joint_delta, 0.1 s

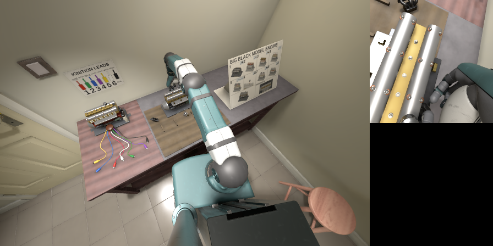R joints -12 69 42 68 -73, 706 105 1011, -5 -60 -80, 9 80 -60, 8, tips 17 29 105, 18 61 108, 6 44 69. Torso joints 774. Base. Head -9 60. Camera 6 163 1709, 49 -8 -87, -16 -99 0

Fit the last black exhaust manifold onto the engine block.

R496497475528502499t500502501i499502500m500500502 B500500500
